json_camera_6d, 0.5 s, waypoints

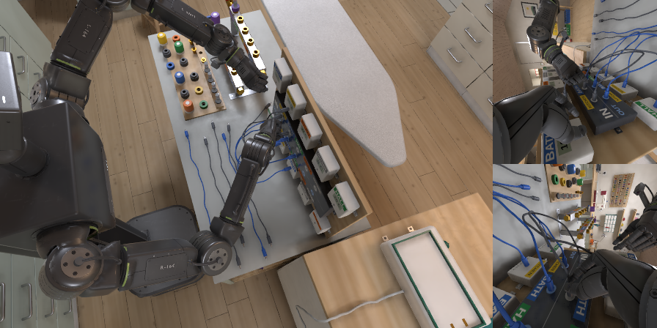R 111 -100 952, 70 5 71, -32 -87 38, 0, tips 16 33 104, 16 47 106, 5 37 59, -8 34 53, -18 33 48. L 58 -260 935, 72 9 69, -26 -88 39, 10, tips 13 -24 104, 13 -55 105, 5 -37 62, -9 -34 55, -18 -33 50. Base. Camera 1046, 0 -40 -92
{"right": {"position": [0.111, -0.100, 0.952], "rotation": [-0.639, 0.496, 0.588, -0.323, -0.867, 0.380], "gripper": 0.000, "thumb": [0.016, 0.033, 0.104], "index": [0.016, 0.047, 0.106], "middle": [0.005, 0.037, 0.059], "ring": [-0.008, 0.034, 0.053], "little": [-0.018, 0.033, 0.048]}, "left": {"position": [0.058, -0.260, 0.935], "rotation": [-0.645, 0.460, 0.611, -0.261, -0.883, 0.389], "gripper": 0.010, "thumb": [0.013, -0.024, 0.104], "index": [0.013, -0.055, 0.105], "middle": [0.005, -0.037, 0.062], "ring": [-0.009, -0.034, 0.055], "little": [-0.018, -0.033, 0.050]}, "base": [0.000, 0.000, 0.000]}

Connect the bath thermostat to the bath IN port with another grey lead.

{"right": {"position": [0.125, -0.104, 0.955], "rotation": [-0.638, 0.494, 0.591, -0.321, -0.868, 0.379], "gripper": 0.000, "thumb": [0.013, 0.041, 0.102], "index": [0.015, 0.038, 0.102], "middle": [0.005, 0.037, 0.055], "ring": [-0.008, 0.034, 0.049], "little": [-0.017, 0.033, 0.044]}, "left": {"position": [0.059, -0.260, 0.936], "rotation": [-0.646, 0.460, 0.610, -0.261, -0.883, 0.390], "gripper": 0.009, "thumb": [0.013, -0.024, 0.104], "index": [0.013, -0.055, 0.105], "middle": [0.005, -0.037, 0.062], "ring": [-0.009, -0.034, 0.054], "little": [-0.017, -0.033, 0.049]}, "base": [0.000, 0.000, 0.000]}
